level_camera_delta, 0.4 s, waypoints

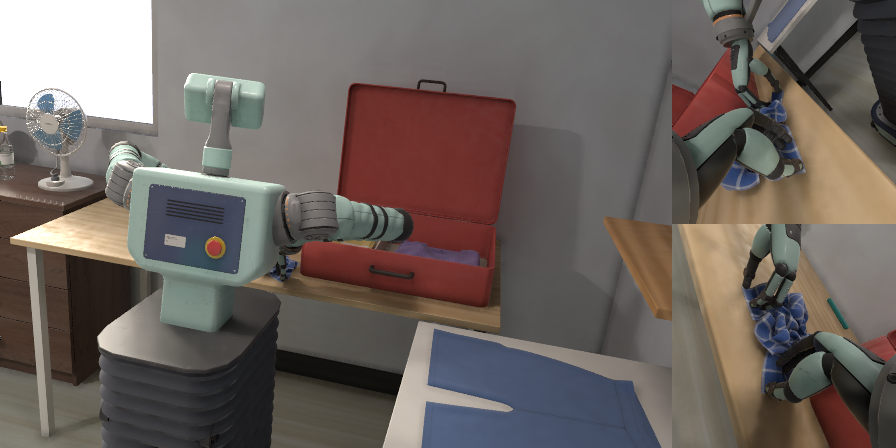R -106 733 1720, 1 100 0, -27 1 96, 24, tips 13 21 105, 18 58 105, 4 58 105. L -234 731 1763, 0 100 0, -99 0 16, 25, tips 13 -20 105, 17 -58 106, 3 -58 105. Base. Camera 748, 2 31 95, 100 -8 0

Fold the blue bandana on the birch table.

R499505500500500500501t500500499i500500500m500500500 L500501500t500500500i500500500m500499501 B500500500
